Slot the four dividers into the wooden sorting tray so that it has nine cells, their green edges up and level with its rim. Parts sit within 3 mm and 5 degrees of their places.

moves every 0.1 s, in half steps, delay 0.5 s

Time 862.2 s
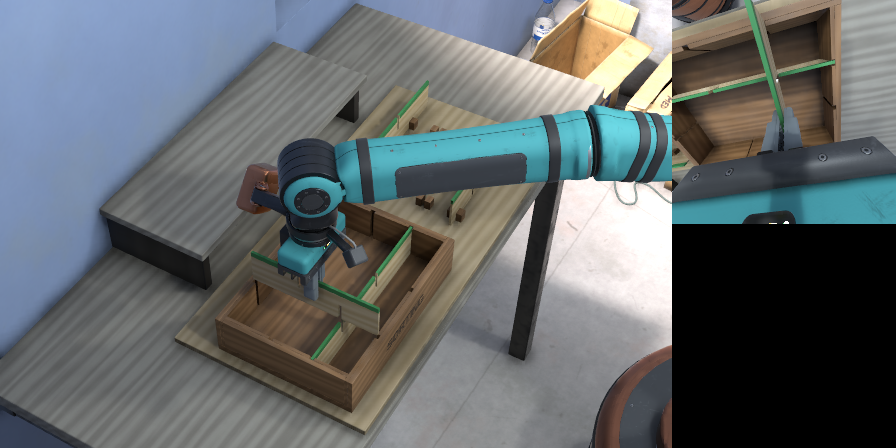C545 R492809520500600500450500414003

hold
R504496505
hold
hold
hold
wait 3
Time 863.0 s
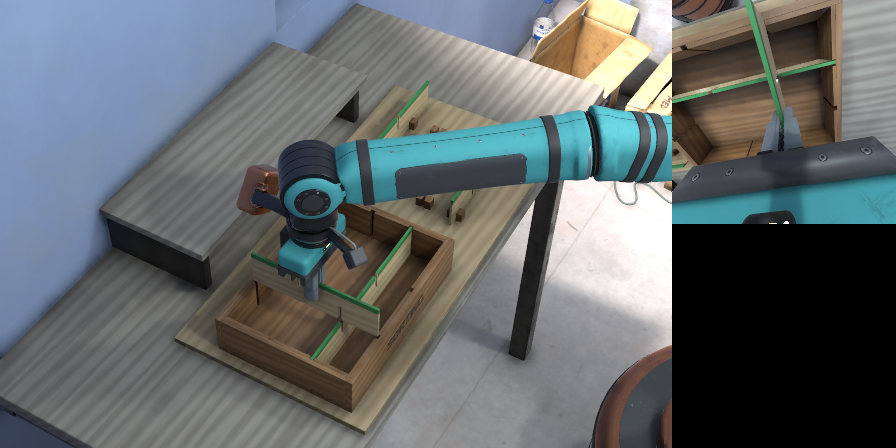C545 R493810520500600500450500414003

hold
R501498502
R501500502
R501504502
R503506501
R503510501
R503510501
R503508501
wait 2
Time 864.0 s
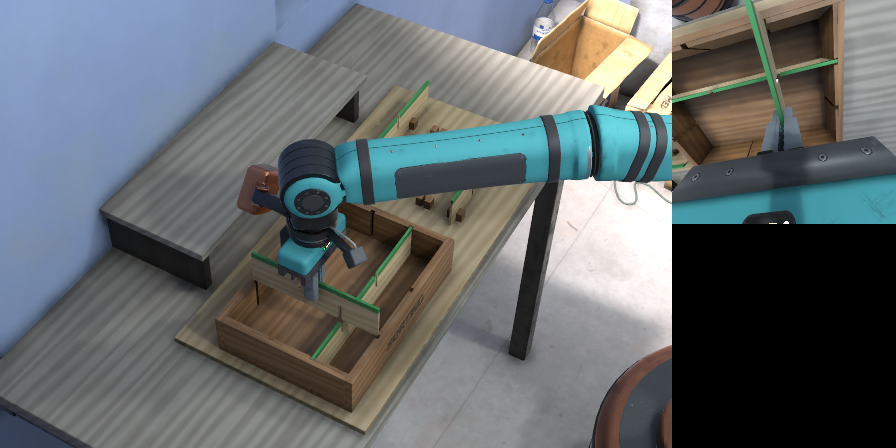C545 R492810520500600500450500414003

hold
R503504501
R503512501
R503530501
R501546502
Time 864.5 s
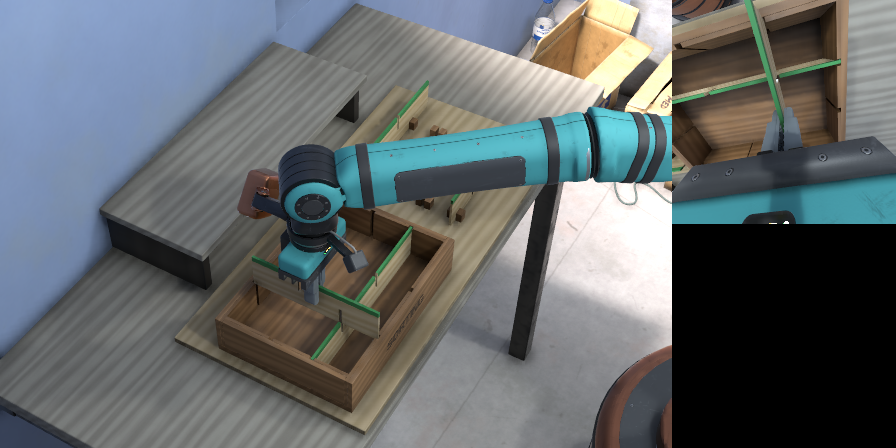C545 R493812520500600500450500414003

R503560501
R501562502
R503552501
R503534501498500501527
R503518501
hold
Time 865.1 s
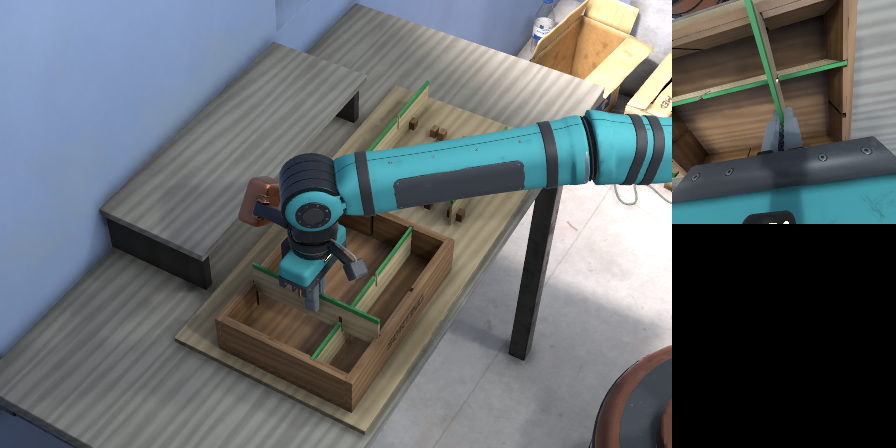C545 R492819520500600500450500414003

hold
hold
hold
R503488501
R503476501
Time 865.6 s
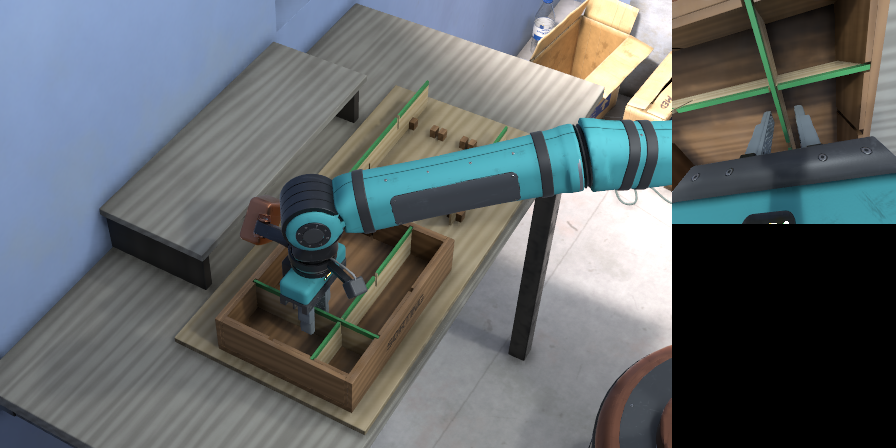C545 R493826520500600500450500414030

R503448503501498502500
R504424511501496502500
R512414532500486500500
R519422559500476500500
R531446595500460500500
R538470625500448500500
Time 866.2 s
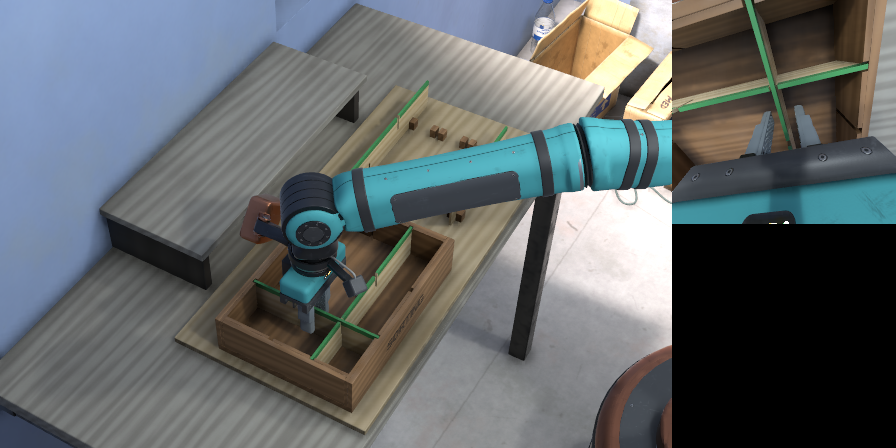C545 R492824520500600500450500413030

R548486649500438500500
R551494663500432500500
R553498668502430499500
R554496670502428499500
R554498670502428499500
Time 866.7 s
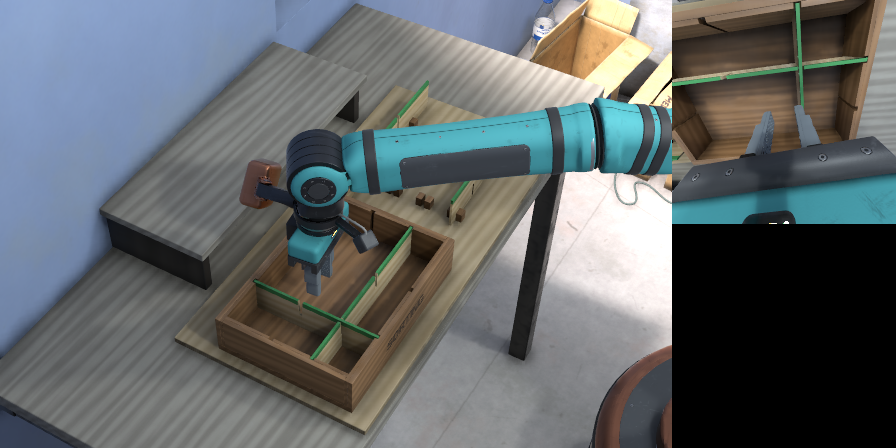C545 R496811532500600500466500406030

R554498670500428500500
R554498670500428500500
R556496669500428500500
R554498670503428501500
R554500670503428501500
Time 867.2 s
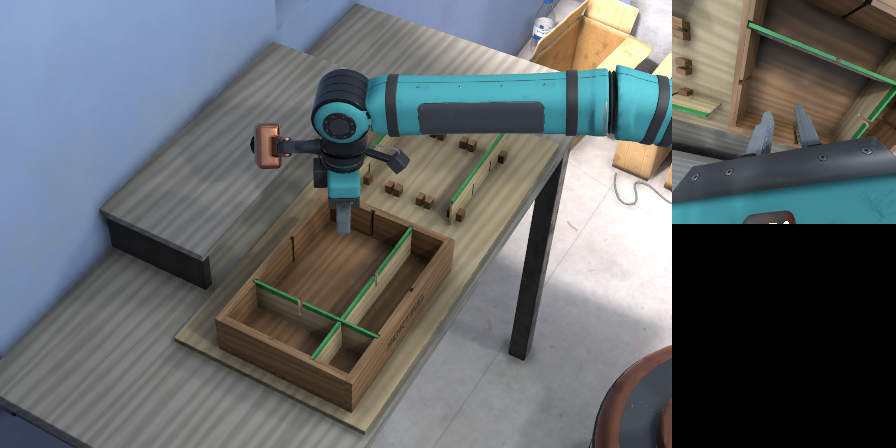C545 R505811565500600500513500401030

R553504666502430499500
R552508660502432499500
R544514640502442499500
R537516615502452499500
R526516576502468499500
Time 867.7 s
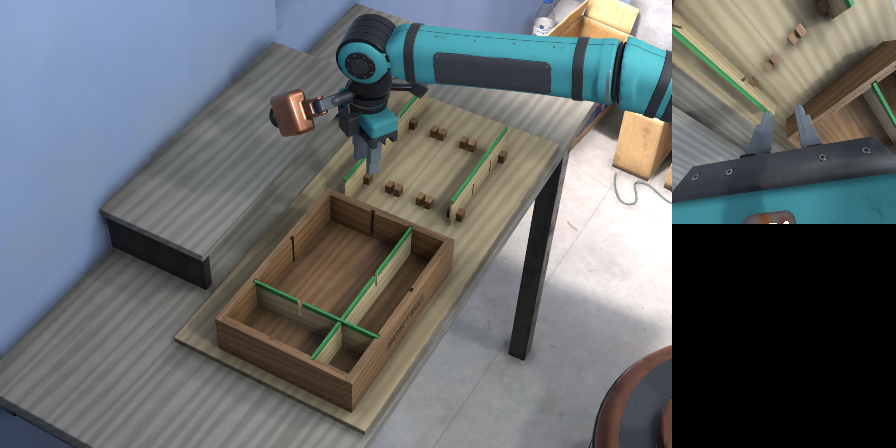C545 R514811598500600500558500419030

R516514545502480499500
hold
R505504507
hold
hold
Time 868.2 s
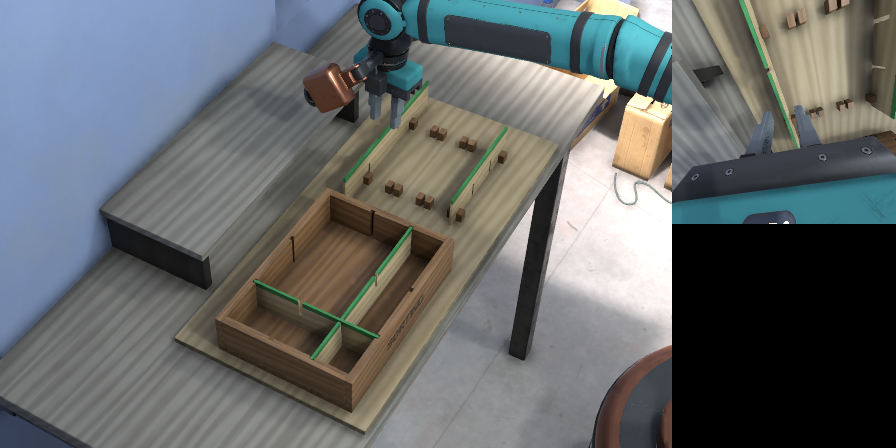C545 R522813623500600500583500444030

R501498497500500500500
hold
hold
hold
R501496497
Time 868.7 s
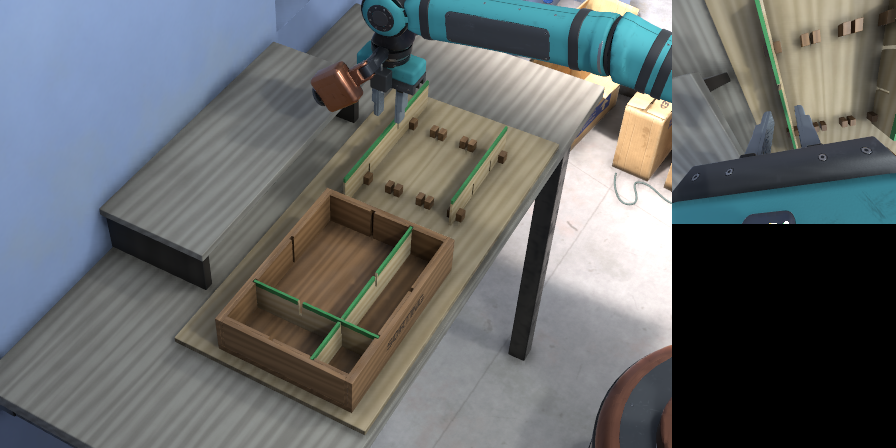C545 R523815628500600500586500450030

R500496496
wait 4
R501502497
R500510496
R502528495
R502546495
R503562497
R501566497
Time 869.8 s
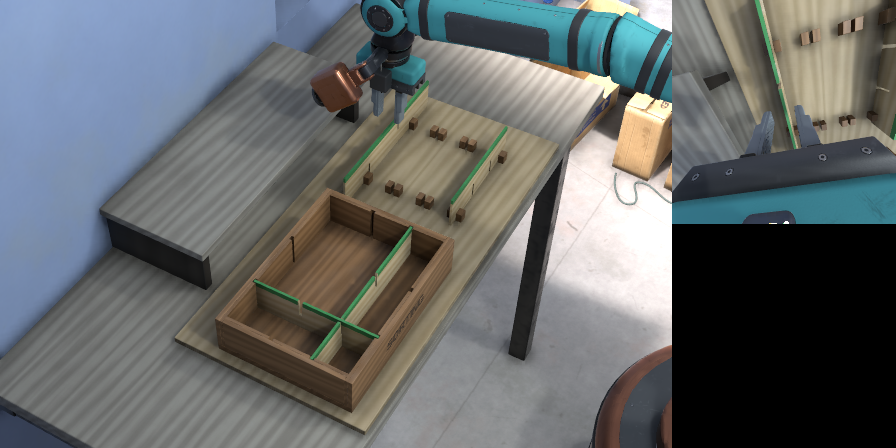C545 R523815627500600500586500450030

R502552499
R502536499
hold
hold
R501500497
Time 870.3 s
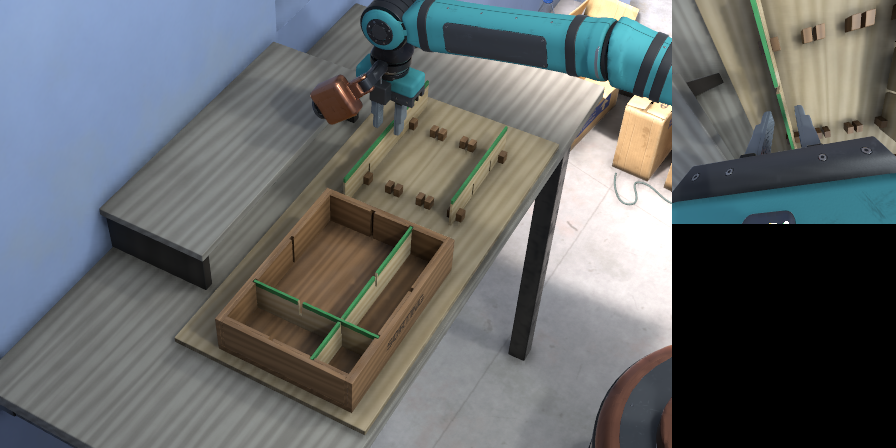C545 R523824627500600500586500450030

R501498497500500500470
hold
hold
hold
hold
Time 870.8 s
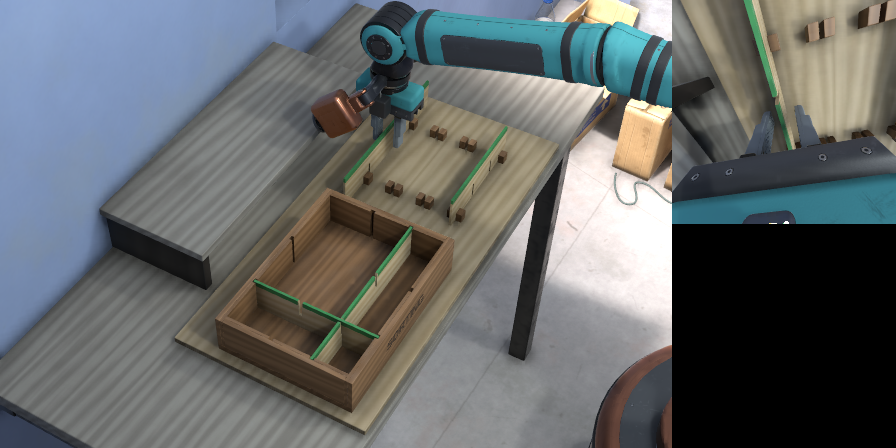C545 R523829627500600500586500450030

hold
R501490497
R501476497
R501446497
R502416495
R499388486
R494378468
R481394436
